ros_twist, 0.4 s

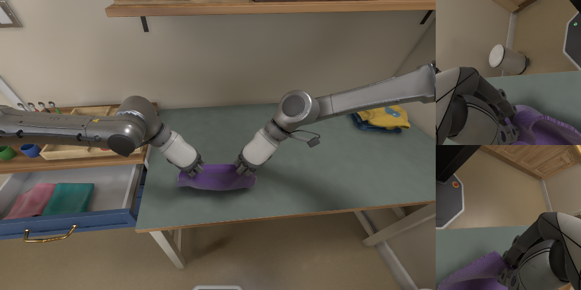R 483 -94 938, 33 16 -93, -70 71 -13, 0, tips 19 50 131, 23 61 136, 7 60 134, -11 55 131. L 485 88 935, 40 -12 -91, 58 81 14, 0, tips 18 -49 132, 27 -64 137, 6 -62 136, -11 -55 131. Base. Head 0 46. Camera 136 0 1401, 69 0 -72, 0 -100 0

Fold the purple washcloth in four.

right_twist: {linear: {x: -0.059, y: 0.002, z: -0.064}, angular: {x: -0.01, y: 0.07, z: 0.01}}
right_gripper: {position: 0.000}
right_thumb: {thumb_x: 0.000, thumb_y: 0.000, thumb_z: 0.000}
right_index: {index_x: 0.000, index_y: 0.000, index_z: 0.000}
right_middle: {middle_x: 0.000, middle_y: 0.000, middle_z: 0.000}
right_ring: {ring_x: 0.000, ring_y: 0.000, ring_z: 0.000}
left_twist: {linear: {x: -0.060, y: 0.001, z: -0.062}, angular: {x: 0.02, y: 0.08, z: -0.04}}
left_gripper: {position: 0.000}
left_thumb: {thumb_x: 0.000, thumb_y: 0.000, thumb_z: 0.000}
left_index: {index_x: 0.000, index_y: 0.000, index_z: 0.000}
left_middle: {middle_x: 0.000, middle_y: 0.000, middle_z: 0.000}
left_ring: {ring_x: 0.000, ring_y: 0.000, ring_z: 0.000}
cmd_vel: {linear: {x: 0.000, y: 0.000}, angular: {z: 0.000}}
head: {pan: 0.00, tilt: 0.00}
